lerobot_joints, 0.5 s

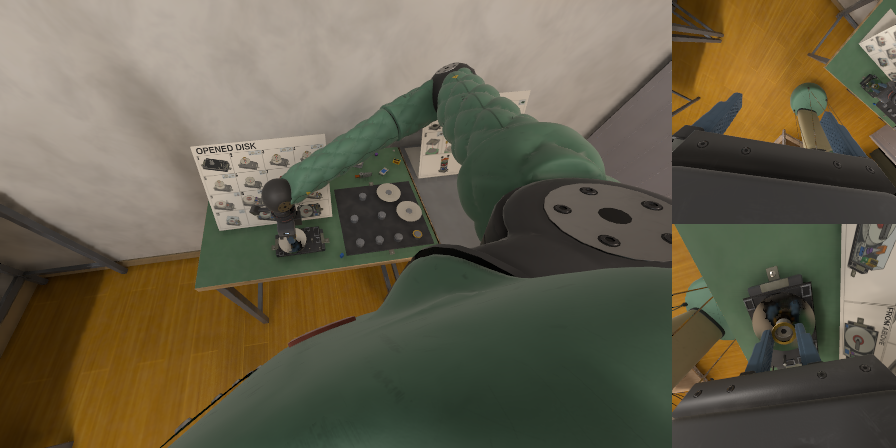R joints 73 43 -108 124 -119 73 20, 532 -115 69, 0 0 -100, 92 -39 0, 32. L joints 160 78 -134 118 113 -106 38, 548 499 642, 0 0 -100, 0 -100 0, 110. Torso joints 871. Base. Head -32 58. Camera 120 -33 770, 45 -28 -85, -52 -85 1
{"right_j1.pos": 73.0, "right_j2.pos": 43.4, "right_j3.pos": -108.4, "right_j4.pos": 124.0, "right_j5.pos": -118.7, "right_j6.pos": 72.9, "right_j7.pos": 20.1, "right_grip.pos": 29, "left_j1.pos": 159.8, "left_j2.pos": 77.5, "left_j3.pos": -133.6, "left_j4.pos": 118.0, "left_j5.pos": 113.0, "left_j6.pos": -106.1, "left_j7.pos": 38.4, "left_grip.pos": 100, "t1.pos": 870.8, "forward.pos": 0.0, "left.pos": 0.0, "turn_left.pos": 0.0, "pan.pos": -31.6, "tilt.pos": 57.8}

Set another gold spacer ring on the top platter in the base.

{"right_j1.pos": 72.4, "right_j2.pos": 43.1, "right_j3.pos": -108.6, "right_j4.pos": 123.5, "right_j5.pos": -119.3, "right_j6.pos": 72.6, "right_j7.pos": 20.1, "right_grip.pos": 20, "left_j1.pos": 159.8, "left_j2.pos": 77.5, "left_j3.pos": -133.6, "left_j4.pos": 118.0, "left_j5.pos": 113.0, "left_j6.pos": -106.1, "left_j7.pos": 38.4, "left_grip.pos": 100, "t1.pos": 870.8, "forward.pos": 0.0, "left.pos": 0.0, "turn_left.pos": 0.0, "pan.pos": -31.4, "tilt.pos": 57.7}
